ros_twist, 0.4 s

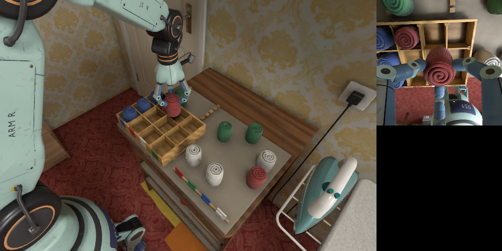R 412 189 196, 0 -1 -100, -38 -93 0, 46, tips 0 -32 146, 27 15 145, -27 16 146. Base. Camera 169 -284 684, 35 54 -77, 83 -56 -1

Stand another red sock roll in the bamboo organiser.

twist: {linear: {x: -0.102, y: 0.159, z: -0.055}, angular: {x: 0.00, y: 0.00, z: 0.00}}
gripper: {position: 0.031}
thumb: {thumb_x: 0.000, thumb_y: 0.000, thumb_z: 0.000}
index: {index_x: 0.000, index_y: 0.000, index_z: 0.000}
middle: {middle_x: -0.003, middle_y: 0.000, middle_z: 0.000}
cmd_vel: {linear: {x: 0.000, y: 0.000}, angular: {z: 0.000}}
